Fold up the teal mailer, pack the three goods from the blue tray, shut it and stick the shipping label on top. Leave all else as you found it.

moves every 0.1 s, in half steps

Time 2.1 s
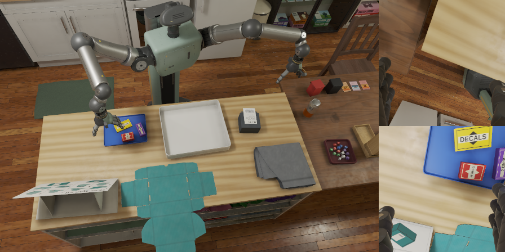C560 R403845440499600500589500546126t500425645i523574647m500574647r477574647e379756510 L666844540499600500411499454126t500576645i523426647m500426647r477426647e590757548

R500498503 L500498503
R500492503 L500494503
R500480503e502482496 L500480503e503484500
R500464503e502464496 L500464503e503466500
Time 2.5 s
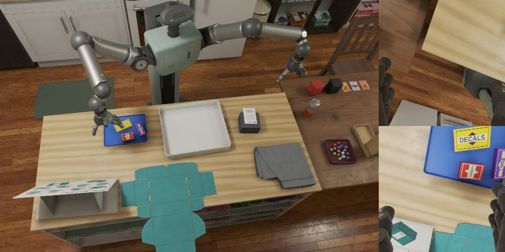C560 R403841440499600500589500546126t500425645i523574647m500574647r477574647e380755511 L666840540499600500411499454126t500576645i523426647m500426647r477426647e590756549

R500452503e502454496 L500452503e501456502
R500450503e503454498 L500450503e501456502
R500454503e502458496 L500456503e503460500
R500464500e500462493 L500466503e502464496
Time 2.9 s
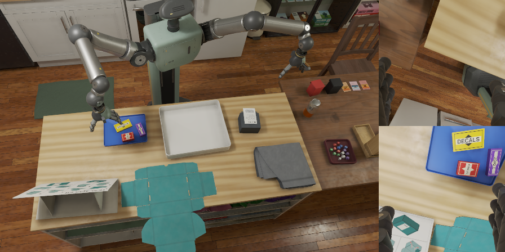C560 R403831440499600500589501546126t500425645i523574647m500574647r477574647e380745511 L666830540499600500411499454126t500576645i523426647m500426647r477426647e590746549

R500482500e498478494 L498484501e504480495
R500496503
hold
hold
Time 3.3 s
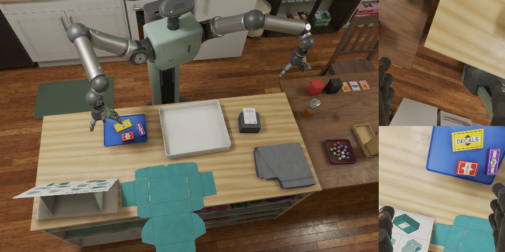C560 R403830440499600501589500546126t500425645i523574647m500574647r477574647e379742510 L666829540499600500411499454126t500576645i523426647m500426647r477426647e590743548

hold
hold
L500498503 B503498494
B510494480
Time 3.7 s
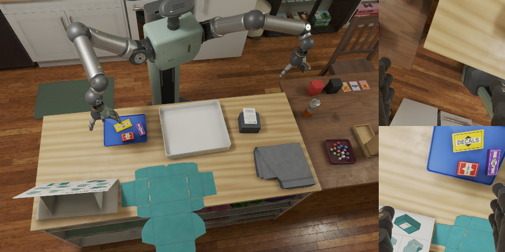C560 R401830441499600500590501544126t500425645i523574647m500574647r477574647e379742510 L666829537499600500411499455126t500576645i523426647m500426647r477426647e590743547

B519489464
B526484450
B531481440
B534479434
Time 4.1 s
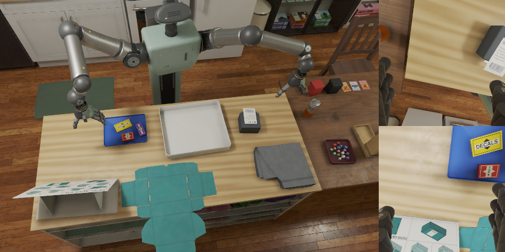C560 R378830440499600501596501530126t500425645i523574647m500574647r477574647e369742513 L655830494499600500405499470126t500576645i523426647m500426647r477426647e583743520

B535478431
B532479435
B529481442
B524485452
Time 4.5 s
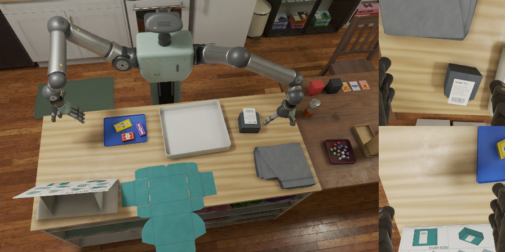C560 R351830446500600501599500511126t500425645i523574647m500574647r477574647e355742521 L632829447499600501401499489126t500576645i523426647m500426647r477426647e566743485

B516490467
B508495483
hold
hold
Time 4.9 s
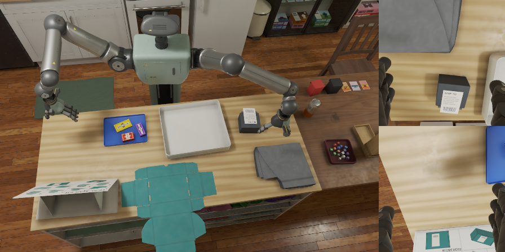C560 R345830449500600501600500507126t500425645i523574647m500574647r477574647e351742524 L626829437499600501400499493126t500576645i523426647m500426647r477426647e560743474

hold
hold
hold
hold
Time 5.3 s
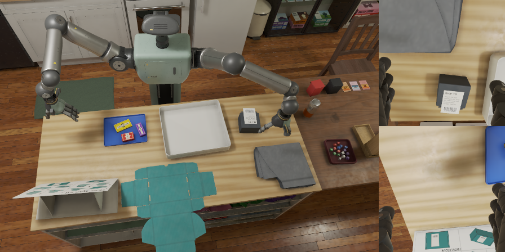C560 R345830449500600501600500507126t500425645i523574647m500574647r477574647e352742523 L626829437499600501400499493126t500576645i523426647m500426647r477426647e560743474

hold
hold
hold
L502498503502500499500
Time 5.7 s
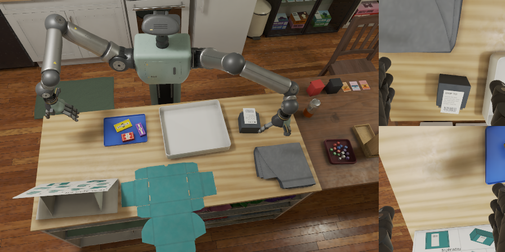C560 R345830449499600501600500507126t500425645i523574647m500574647r477574647e351742523 L626829437499600501400499493126t500576645i523426647m500426647r477426647e560743474

L508496504503500498500
L517490510505500494500
L526484516509498491500
L531478520514498488500
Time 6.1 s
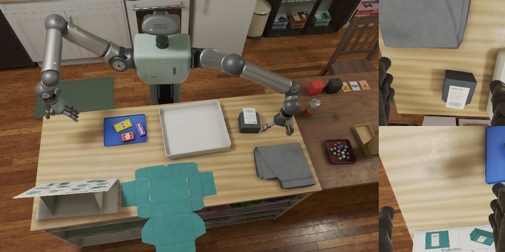C560 R345830449500600501600500507126t500425645i523574647m500574647r477574647e351742523 L631827439504600506400505493126t500576645i523426647m500426647r477426647e560744474

L540472525516498484500
L544464528519496482500e497504495
L546454531522494479500
L550444533524494475500
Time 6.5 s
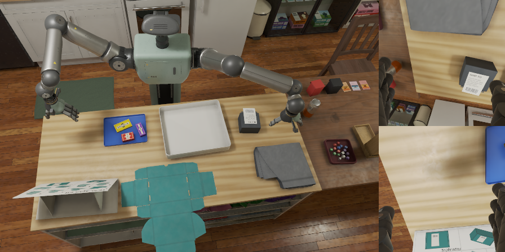C560 R345830449499600501600500507126t500425645i523574647m500574647r477574647e351742523 L641818446518596522403521491126t500576645i523426647m500426647r477426647e560745473

L553434536528492473500
L548420537529490472500
L545406539532488470500e495510489
L539394538535484466500e491512487
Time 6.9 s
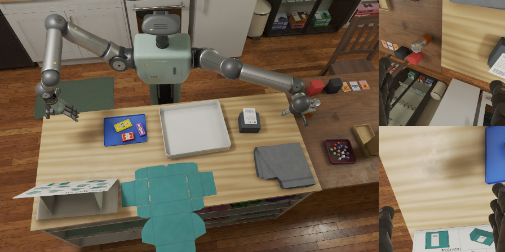C560 R345830449499600501600500507126t500425645i523574647m500574647r477574647e351742523 L652799454535582545410543491126t500576645i523426647m500426647r477426647e559747470

L528382536533480464500
L516368533534476461500
L503352535535470456500
L488344538532462448500
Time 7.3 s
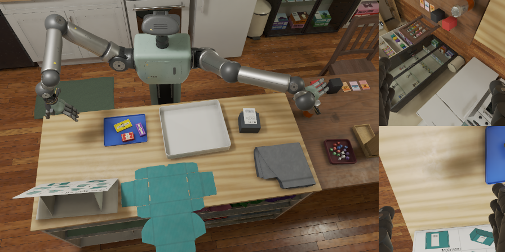C560 R345830449500600501600500507126t500425645i523574647m500574647r477574647e351742523 L655769462545555571430571489126t500576645i523426647m500426647r477426647e558750468

L478342542526456443500
L476354549516454440500
L480372561509454437500
L487388568506458437500
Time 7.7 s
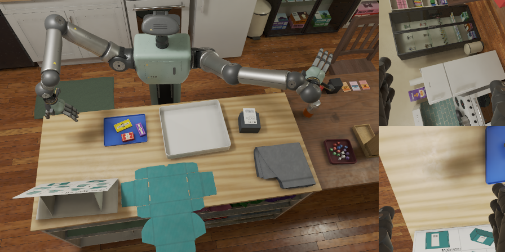C560 R345830449500600501600500507126t500425645i523574647m500574647r477574647e351742523 L650738473536528589474595480126t500576645i523426647m500426647r477426647e561752467

L492398575505460435500
L492402579504462433500
L487404578506464429500
L480406573510468427500
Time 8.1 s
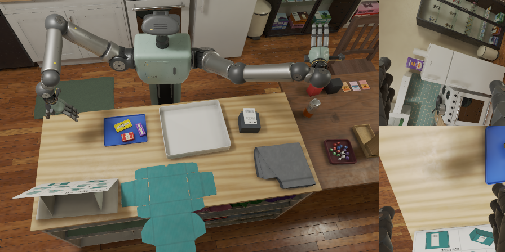C560 R345830449500600501600500507126t500425645i523574647m500574647r477574647e351742523 L646716489519511598529594484126t500576645i523426647m500426647r477426647e568754469

L472406564514468426500
L465410554517470427500e539504521
L460416543522472428500e537504521
L452420532527474427500
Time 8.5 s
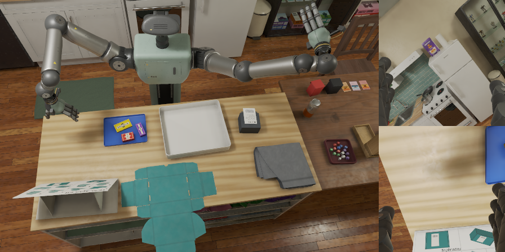C560 R345830449500600501600500507126t500425645i523574647m500574647r477574647e351742523 L637696499497492600576565507126t500576645i523426647m500426647r477426647e575754473

L448426517530476428500
L446432504535478428500
L447440491539480431500
L448448478545482432500
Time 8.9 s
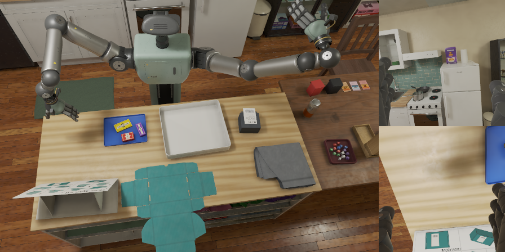C560 R345830449500600501600500507126t500425645i523574647m500574647r477574647e351742523 L624682497473475593595511531126t500576645i523426647m500426647r477426647e582756477

L451458469548484436500
L456468455552486441500e526510519
L462478446556488443500e524508520
L465486444558492447500
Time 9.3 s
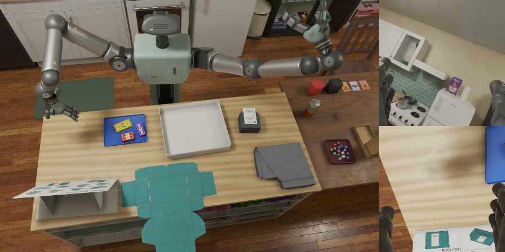C560 R345830449500600501600500507126t500425645i523574647m500574647r477574647e351742523 L615675486450458576584457532126t500576645i523426647m500426647r477426647e588758481

L469494443559494448500
L475496447558496454500
L479496456558498457500
L478494466556500458500
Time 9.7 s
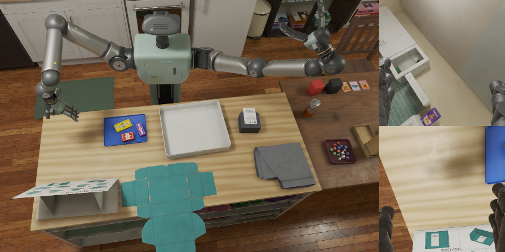C560 R345830449499600501600500507126t500425645i523574647m500574647r477574647e351742523 L609674473432450554561421505126t500576645i523426647m500426647r477426647e593761485

L479490481555502461500
L479486491555502463500
L481486494555502466500
L486486498552504470500
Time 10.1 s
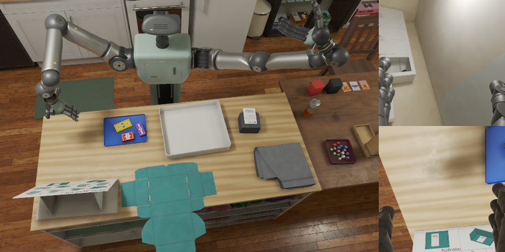C560 R345830449499600501600500507126t500425645i523574647m500574647r477574647e351742523 L605672470420452535538413468126t500576645i523426647m500426647r477426647e596757492

L491488501551504476500
L495490503551502479500
L502494503549500482500
L505496504548500485500
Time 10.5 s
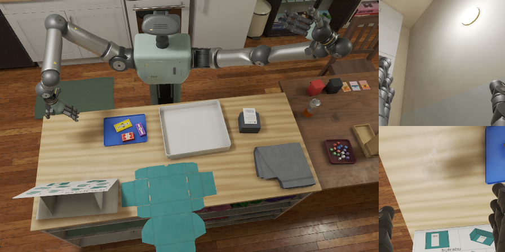C560 R345830449499600501600500507126t500425645i523574647m500574647r477574647e351742523 L604670469413454518525427436126t500576645i523426647m500426647r477426647e597753498

L507498503545500490500
L511500502543500492500e502490523
L514504502540500494500e498482521
R498500501 L513502505539500497500e501488522
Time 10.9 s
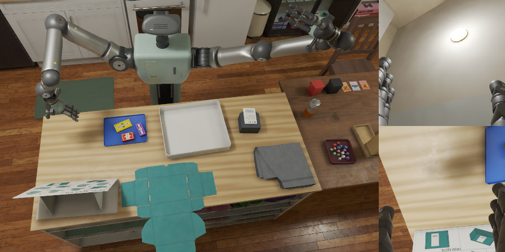C560 R345830449499600501600501507126t500425645i523574647m500574647r477574647e351742523 L607670468411455504521451416126t500576645i523426647m500426647r477426647e599751504

L516504506536498499500e504496519
L518506504532498500500e506498518
L518506504530500501500e506498515
L515504504527500500500e504500512
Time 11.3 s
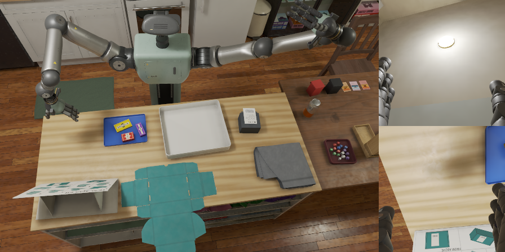C560 R345830449499600501600501507126t500425645i523574647m500574647r477574647e351742523 L611672468411456492522473406126t500576645i523426647m500426647r477426647e600750508

L513506505523498501500e504500512
L512504506520498503500e503498510
L509504506517500503500e501500509
L508504504514500502500
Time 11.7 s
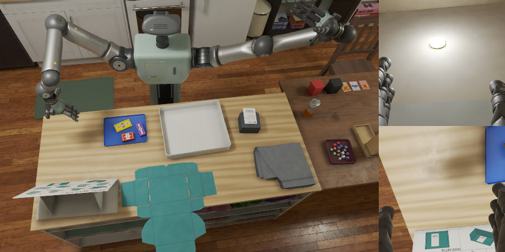C560 R345830449499600501600501507126t500425645i523574647m500574647r477574647e352742523 L614673469411456485522487403126t500576645i523426647m500426647r477426647e601750510

L508502504511500502500
L505502504507500500500
L500500503504500499500
hold
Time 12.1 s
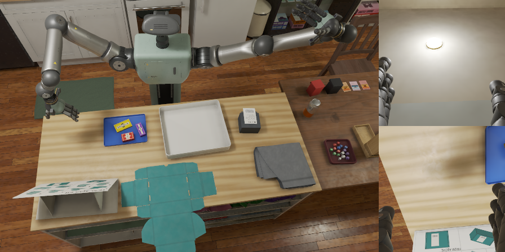C560 R345830449499600501600501507126t500425645i523574647m500574647r477574647e352742523 L615674468412456483523493403126t500576645i523426647m500426647r477426647e601750511

hold
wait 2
L497498507
L496498508
hold
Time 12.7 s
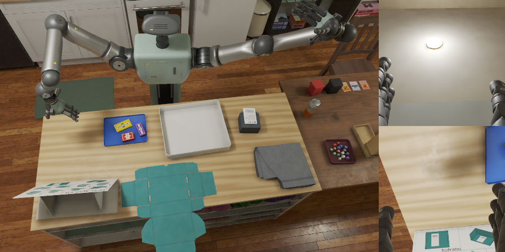C560 R345830449499600501600501507126t500425645i523574647m500574647r477574647e352742523 L615673469412456483523493403126t500576645i523426647m500426647r477426647e601751512

hold
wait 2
R500500503
R498504504499502498500 L498498504
R497510507497506495500
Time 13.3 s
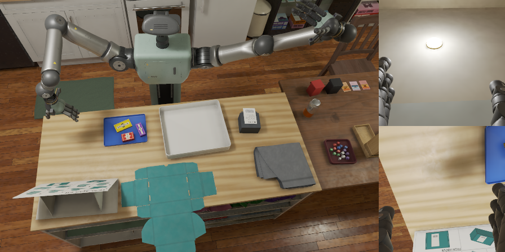C560 R345831449500600500600500505126t500425645i523574647m500574647r477574647e351743523 L615673469412456483523493403126t500576645i523426647m500426647r477426647e601751512

R497514507496510491500
R499520508494512487500
R502526506492514486500
R508532504493516483500
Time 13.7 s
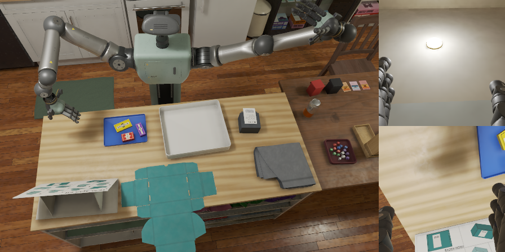C560 R346836450510599495599490496126t500425645i523574647m500574647r477574647e346749528 L615673469412456483523493403126t500576645i523426647m500426647r477426647e601751512

R513538501492518479500
R520542498493518476500
R531544492491516474500
R543546484493516473500e466568512
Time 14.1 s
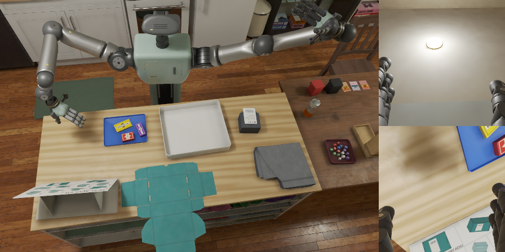C560 R352846448527595487594471484126t500425645i523574647m500574647r477574647e339761533 L615673469412456483523493403126t500576645i523426647m500426647r477426647e601751512

R554544479495516472500e465580503
R566540473495512469500e469582495
R580538468495510469500e474582487
R589530464496508471500e478580476
